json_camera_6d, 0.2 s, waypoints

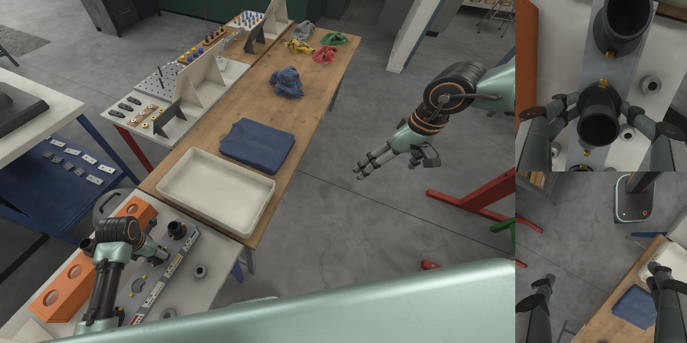R 336 -8 559, 0 57 82, -99 13 -9, 126, tips 0 -75 146, 12 74 147, -12 74 147. L -338 277 715, 0 56 83, 96 24 -17, 54, tips 0 34 145, 12 -36 147, -12 -36 146. Base. Camera 875, 0 -57 -82
{"right": {"position": [0.336, -0.008, 0.559], "rotation": [0.157, 0.810, -0.565, -0.988, 0.128, -0.091], "gripper": 0.126, "thumb": [0.000, -0.075, 0.146], "index": [0.012, 0.074, 0.147], "middle": [-0.012, 0.074, 0.147]}, "left": {"position": [-0.338, 0.277, 0.715], "rotation": [0.293, -0.789, 0.539, 0.956, 0.242, -0.165], "gripper": 0.054, "thumb": [0.000, 0.034, 0.145], "index": [0.012, -0.036, 0.147], "middle": [-0.012, -0.036, 0.146]}, "base": [0.000, 0.000, 0.000]}

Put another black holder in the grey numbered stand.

{"right": {"position": [0.336, -0.008, 0.558], "rotation": [0.157, 0.810, -0.564, -0.988, 0.128, -0.091], "gripper": 0.126, "thumb": [0.000, -0.075, 0.146], "index": [0.012, 0.074, 0.147], "middle": [-0.012, 0.074, 0.147]}, "left": {"position": [-0.337, 0.287, 0.728], "rotation": [0.293, -0.791, 0.537, 0.956, 0.243, -0.163], "gripper": 0.039, "thumb": [0.000, 0.007, 0.137], "index": [0.012, -0.012, 0.141], "middle": [-0.012, -0.013, 0.141]}, "base": [0.000, 0.000, 0.000]}
